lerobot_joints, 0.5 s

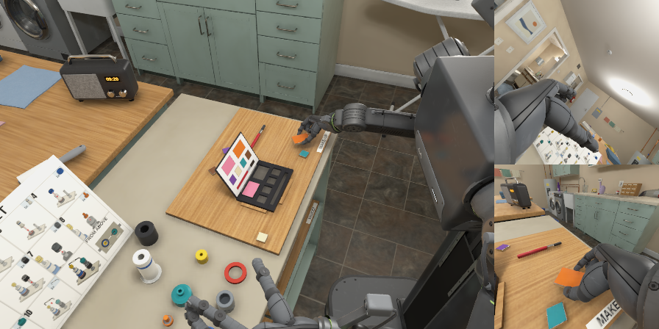R joints -37 14 19 131 -4 -51 89, 349 -385 45, 60 20 -77, 31 -95 0, 21, tips 13 16 104, 13 60 105, 5 37 54, -8 34 49, -18 34 44. L joints 3 31 29 138 49 -42 80, 470 307 451, 69 -72 10, -67 -68 -29, 81, tips 13 10 103, 18 -89 104, 3 -89 105, -11 -90 102, -24 -88 86. Torso joints 805. Base. Camera 403 485 862, 11 -67 -73, -99 -8 -7
{"right_j1.pos": -37.4, "right_j2.pos": 14.2, "right_j3.pos": 19.5, "right_j4.pos": 130.9, "right_j5.pos": -4.3, "right_j6.pos": -51.4, "right_j7.pos": 88.7, "right_grip.pos": 25, "right_thumb_x.pos": 12.5, "right_thumb_y.pos": 15.8, "right_thumb_z.pos": 104.3, "right_index_x.pos": 12.6, "right_index_y.pos": 60.5, "right_index_z.pos": 105.2, "right_middle_x.pos": 5.2, "right_middle_y.pos": 37.4, "right_middle_z.pos": 53.6, "right_ring_x.pos": -8.0, "right_ring_y.pos": 34.2, "right_ring_z.pos": 48.7, "right_little_x.pos": -18.1, "right_little_y.pos": 34.3, "right_little_z.pos": 43.9, "left_j1.pos": 3.3, "left_j2.pos": 31.2, "left_j3.pos": 28.9, "left_j4.pos": 137.8, "left_j5.pos": 48.8, "left_j6.pos": -41.8, "left_j7.pos": 80.4, "left_grip.pos": 100, "left_thumb_x.pos": 12.7, "left_thumb_y.pos": 10.3, "left_thumb_z.pos": 103.3, "left_index_x.pos": 17.8, "left_index_y.pos": -89.0, "left_index_z.pos": 104.3, "left_middle_x.pos": 3.3, "left_middle_y.pos": -89.5, "left_middle_z.pos": 105.3, "left_ring_x.pos": -10.6, "left_ring_y.pos": -90.1, "left_ring_z.pos": 102.1, "left_little_x.pos": -23.6, "left_little_y.pos": -87.9, "left_little_z.pos": 85.7, "t1.pos": 805.2, "forward.pos": 0.0, "left.pos": 0.0, "turn_left.pos": 0.0}

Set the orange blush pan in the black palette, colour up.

{"right_j1.pos": -24.8, "right_j2.pos": 43.8, "right_j3.pos": 1.4, "right_j4.pos": 122.5, "right_j5.pos": 23.9, "right_j6.pos": -40.4, "right_j7.pos": 73.9, "right_grip.pos": 6, "right_thumb_x.pos": 13.8, "right_thumb_y.pos": 25.8, "right_thumb_z.pos": 103.3, "right_index_x.pos": 14.0, "right_index_y.pos": 50.5, "right_index_z.pos": 103.4, "right_middle_x.pos": 5.2, "right_middle_y.pos": 38.0, "right_middle_z.pos": 53.8, "right_ring_x.pos": -9.0, "right_ring_y.pos": 35.7, "right_ring_z.pos": 47.7, "right_little_x.pos": -18.1, "right_little_y.pos": 35.3, "right_little_z.pos": 42.9, "left_j1.pos": 3.3, "left_j2.pos": 31.2, "left_j3.pos": 28.9, "left_j4.pos": 137.8, "left_j5.pos": 48.8, "left_j6.pos": -41.8, "left_j7.pos": 80.4, "left_grip.pos": 100, "left_thumb_x.pos": 12.6, "left_thumb_y.pos": 10.3, "left_thumb_z.pos": 103.3, "left_index_x.pos": 17.8, "left_index_y.pos": -89.0, "left_index_z.pos": 104.3, "left_middle_x.pos": 3.3, "left_middle_y.pos": -89.5, "left_middle_z.pos": 105.3, "left_ring_x.pos": -10.6, "left_ring_y.pos": -90.1, "left_ring_z.pos": 102.1, "left_little_x.pos": -23.6, "left_little_y.pos": -87.9, "left_little_z.pos": 85.7, "t1.pos": 805.1, "forward.pos": 0.0, "left.pos": 0.1, "turn_left.pos": 0.0}
